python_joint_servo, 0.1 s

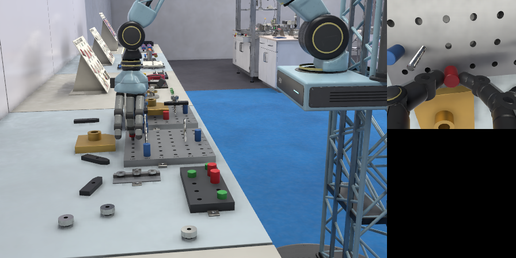R joints 5 35 12 114 -7 30 -77, 660 61 65, 2 6 -100, 4 100 6, 18, tips 0 -22 176, 30 98 175, 0 19 178, -30 95 176. Torso joints 537. Base. Camera 522 1415 427, -4 -96 -27, -100 4 -1
arm.servo_j([0.094, 0.617, 0.209, 1.988, -0.123, 0.528, -1.352])
arm.gripper.move(0.018)
arm.move_thumb(0.000, -0.022, 0.176)
arm.move_index(0.030, 0.098, 0.175)
arm.move_middle(0.000, 0.019, 0.178)
arm.move_ring(-0.030, 0.095, 0.176)
torso.move(0.537)
base.move(0.000, 0.000, 0.000)

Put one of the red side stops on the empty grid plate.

arm.servo_j([0.091, 0.631, 0.205, 1.990, -0.127, 0.512, -1.349])
arm.gripper.move(0.003)
arm.move_thumb(0.000, -0.015, 0.173)
arm.move_middle(0.000, 0.009, 0.174)
arm.move_ring(-0.030, 0.095, 0.175)
